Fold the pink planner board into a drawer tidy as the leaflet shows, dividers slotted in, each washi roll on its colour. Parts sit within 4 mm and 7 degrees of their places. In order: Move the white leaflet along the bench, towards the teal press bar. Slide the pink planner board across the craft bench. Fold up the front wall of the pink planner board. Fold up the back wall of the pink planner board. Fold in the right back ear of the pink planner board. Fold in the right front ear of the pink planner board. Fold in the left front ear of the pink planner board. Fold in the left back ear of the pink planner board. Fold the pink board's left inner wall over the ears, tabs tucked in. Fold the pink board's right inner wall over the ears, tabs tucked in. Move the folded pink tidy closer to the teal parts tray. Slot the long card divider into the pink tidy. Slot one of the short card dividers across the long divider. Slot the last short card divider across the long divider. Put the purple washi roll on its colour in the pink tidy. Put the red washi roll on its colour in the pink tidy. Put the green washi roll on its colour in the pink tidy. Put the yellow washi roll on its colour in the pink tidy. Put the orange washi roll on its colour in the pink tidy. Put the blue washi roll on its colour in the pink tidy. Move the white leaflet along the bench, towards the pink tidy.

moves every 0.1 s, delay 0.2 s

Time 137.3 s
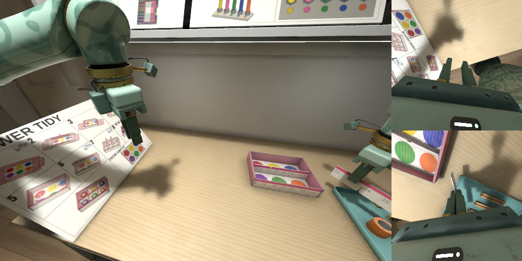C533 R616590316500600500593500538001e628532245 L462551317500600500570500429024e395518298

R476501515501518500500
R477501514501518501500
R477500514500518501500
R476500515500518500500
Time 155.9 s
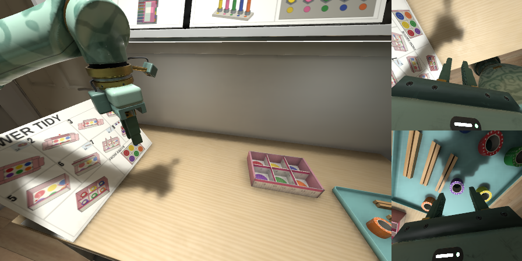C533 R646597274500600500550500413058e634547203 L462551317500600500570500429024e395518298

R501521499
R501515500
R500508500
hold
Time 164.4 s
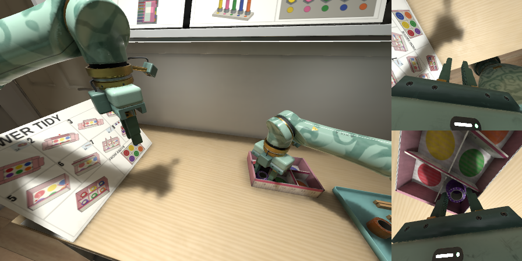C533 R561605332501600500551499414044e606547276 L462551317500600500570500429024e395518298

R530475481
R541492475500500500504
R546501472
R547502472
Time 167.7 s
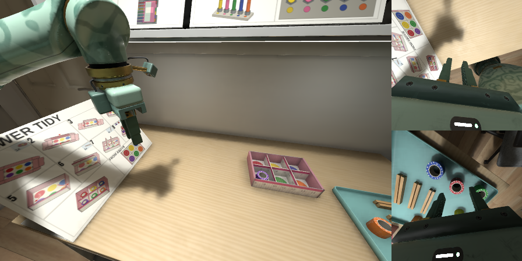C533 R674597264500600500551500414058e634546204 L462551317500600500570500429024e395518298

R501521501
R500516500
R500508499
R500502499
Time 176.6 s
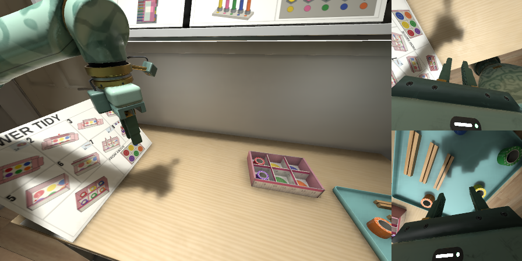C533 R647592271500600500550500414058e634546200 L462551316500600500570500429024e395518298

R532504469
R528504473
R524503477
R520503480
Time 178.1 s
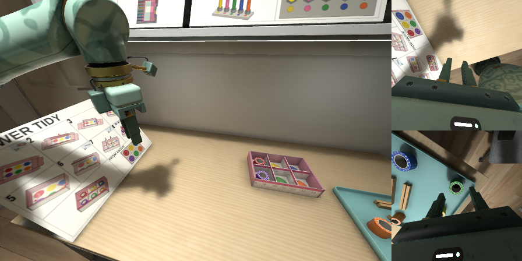C533 R674597245500600500550500414058e630545188 L462551316500600500570500429024e395518298

hold
hold
R500510501
R500520501
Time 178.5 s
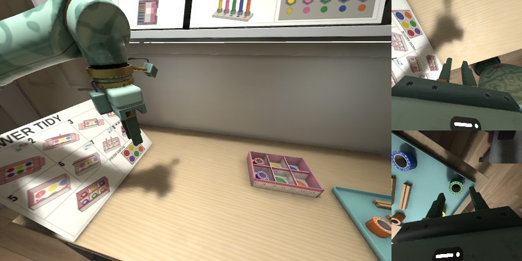C533 R674597246500600500550500414058e631547189 L462551317500600500570500429024e395518298

R500521500
R500516500
R500508500
hold
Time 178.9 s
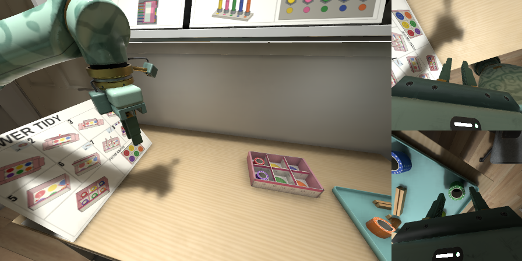C533 R674605246500600500550500414058e631548189 L462551317500600500570500429024e395518298

hold
R499499500500500500460
R500500500500500500460
R500500499500500500460
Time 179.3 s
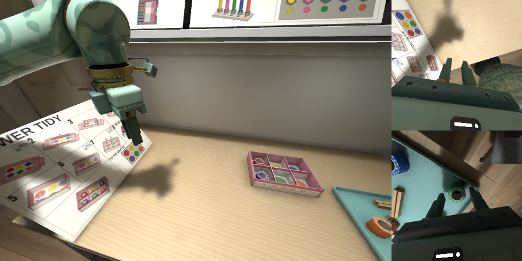C533 R674606246500600500550500414056e631548189 L462551317500600500570500429024e395518298

hold
hold
hold
R499477501
R495457504
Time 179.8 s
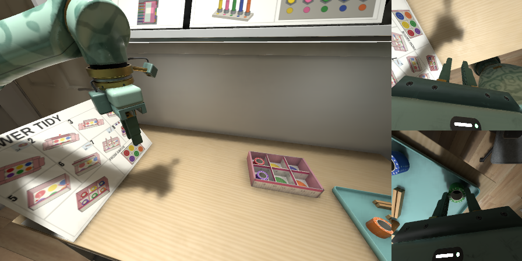C533 R674606246500600500550500414038e631548189 L462551317500600500570500429024e395518298

R482461513
R470476525
R462489533
R459497535
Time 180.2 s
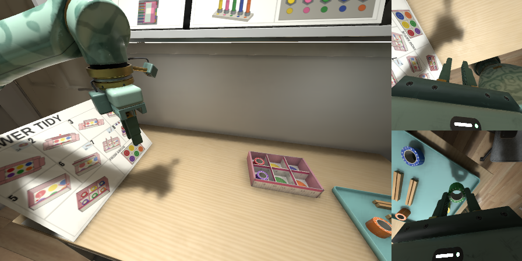C533 R671594249500600500550500413038e631546189 L462551317500600500570500429024e395518298

R458500535
R459500535
R459499535
R458499535
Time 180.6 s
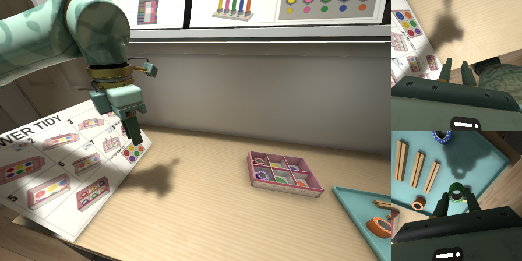C533 R654591263501600500550499413038e633545195 L462551317500600500570500429024e395518298

R458499535
R459499535
R458500535
R458500534e500496538
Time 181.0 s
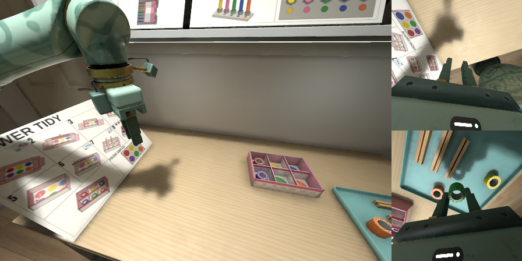C533 R634591280501600499550499413038e635545207 L462551317500600500570500429024e395518298

R459499535
R460498535
R459500534
R459500534
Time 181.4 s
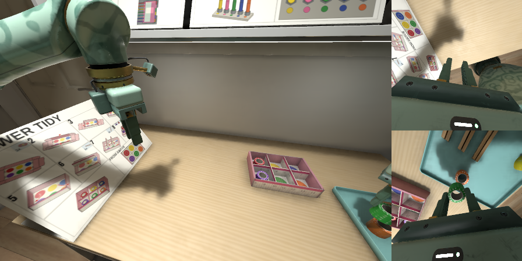C533 R616591296501600499550499413038e635544224 L462551317500600500570500429024e395518298

R459500534
R459501534
R461501533
R464501531
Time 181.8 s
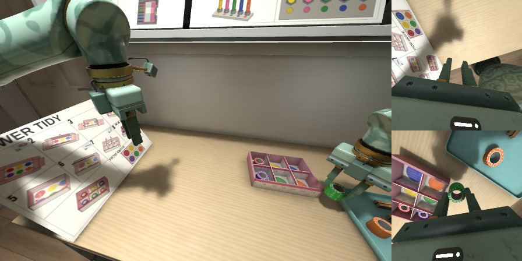C533 R601591309500600499550499413038e630544244 L462551317500600500570500429024e395518298

R469501527
R473501523
R477501519
R482500514
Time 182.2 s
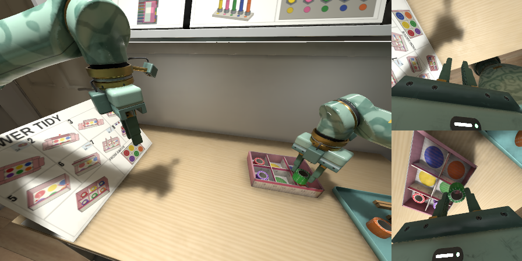C533 R584592323501600499550499414038e621544261 L462551317500600500570500429024e395518298

R491500507
R497499502
hold
hold
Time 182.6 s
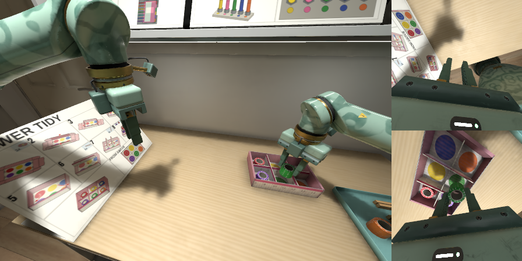C533 R577593329501600500550499413038e615545268 L462551317500600500570500429024e395518298

hold
hold
hold
R501499499
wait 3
R500512500
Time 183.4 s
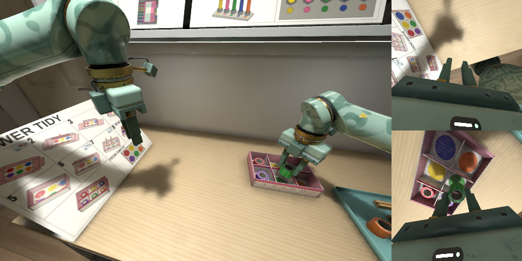C533 R578593329500600500550500414038e615545268 L462551317500600500570500429024e395518298

R501525499
R501528499
R500523500
R500518500
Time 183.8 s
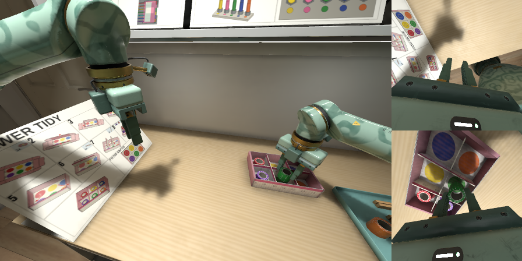C533 R578600328501600499550499414038e615548267 L462551317500600500570500429024e395518298

R500513499500500500510
R500507499500500500506
hold
hold
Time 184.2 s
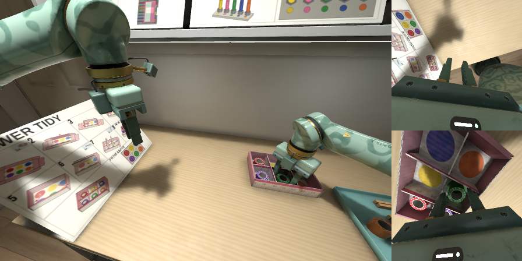C533 R578607329501600499550499414047e615552267 L462551317500600500570500429024e395518298

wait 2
R500487500
R501473498
R505464493
R512463486
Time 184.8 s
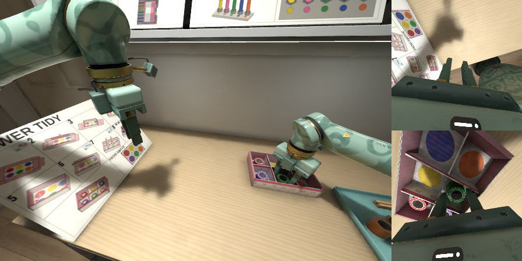C533 R578605329501600499550499413044e615552267 L462551317500600500570500429024e395518298

R522475475
R530492466500500500505
R534501462
R534502462499500500504
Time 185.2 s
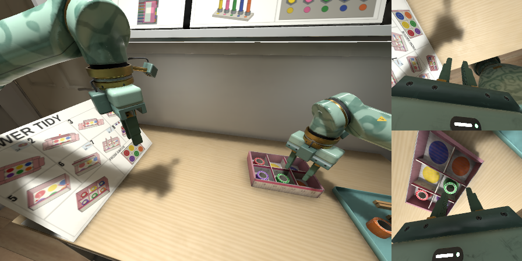C533 R583592323501600500550500414044e620544261 L462551317500600500570500429024e395518298

R534502462
R534501462499500500503
R535501461
R535500460500500500503
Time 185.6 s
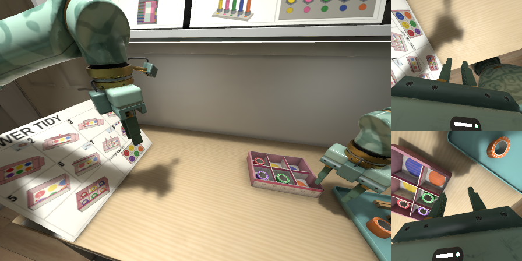C533 R598592307500600500550500413052e630545243 L462551317500600500570500429024e395518298

R535500461
R535500461
R534500462
R534501461
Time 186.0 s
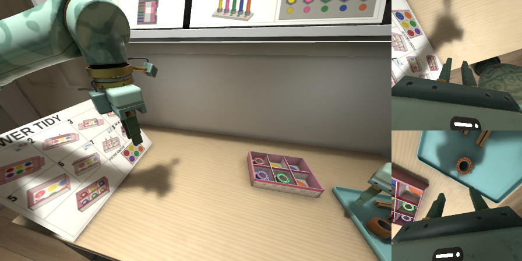C533 R613592290500600501550501414058e635545222 L462551317500600500570500429024e395518298

R534502462
R534504462
R532506464e493505465
R529506467e491505469
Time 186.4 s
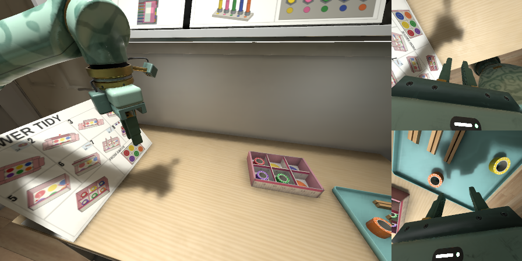C533 R627593274500600500550501414058e634545202 L462551317500600500570500429024e395518298

R525506472
R522505475
R518504479
R515503483
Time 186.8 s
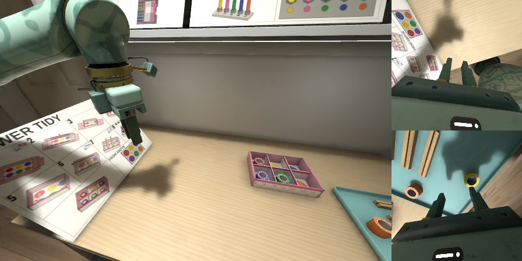C533 R639595261499600500550501414058e630546188 L462551317500600500570500429024e395518298

R508502491
hold
R500500500
hold
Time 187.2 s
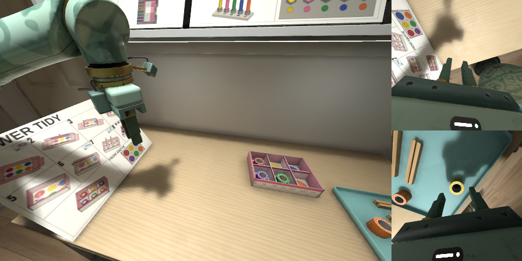C533 R646597253500600500550500413058e628546183 L462551317500600500570500429024e395518298

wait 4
R499500500
hold
hold
hold
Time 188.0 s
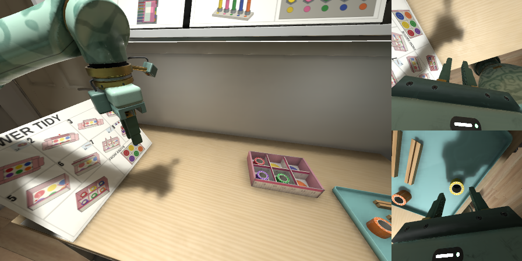C533 R646597253500600500550500414058e628546183 L462551317500600500570500429024e395518298

R499510499
R499520499
R500521500
R500516500
R499508500
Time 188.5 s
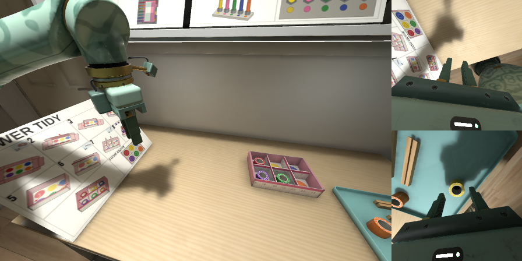C533 R646602253500600500550500414058e628546183 L462551317500600500570500429024e395518298

hold
hold
R500499500500500499460
R500500500500500500460
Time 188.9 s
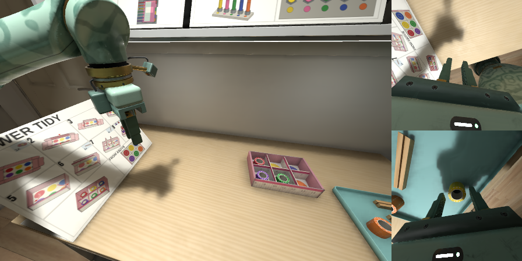C533 R646606253500600500550500413058e628546183 L462551317500600500570500429024e395518298

R500500499500500500460
hold
hold
hold
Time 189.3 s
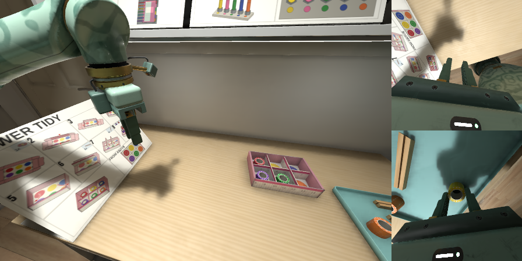C533 R646606253500600500550500413038e628546183 L462551317500600500570500429024e395518298

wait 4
R500478500e500501500
R497458504e502497505
R487462517e507496516
R477476531e511498528
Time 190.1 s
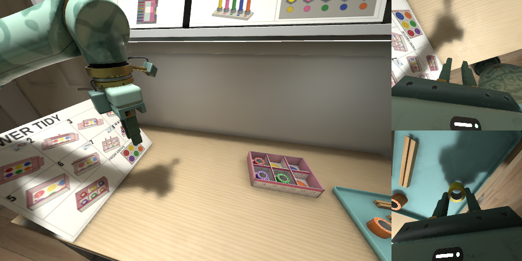C533 R646600253500600500550500413038e628547183 L462551316500600500570500429024e394518298

R472489540
R470497543
R469499543
R470499543
